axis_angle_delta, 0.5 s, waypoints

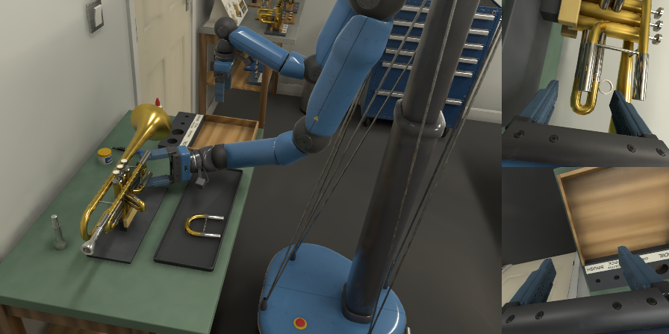R 486 -226 142, 0 0 -100, 0 100 0, 94. L 590 224 94, 82 57 0, 0 0 100, 78. Base. Camera 156 1152 826, 12 -81 -57, -98 -20 7

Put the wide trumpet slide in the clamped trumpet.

right position: -0.1 0.0 0.0
left position: -3.7 -1.8 0.0; rotation: -0.76 0.24 0.60 7.4
base: 0.0 0.0 0.0
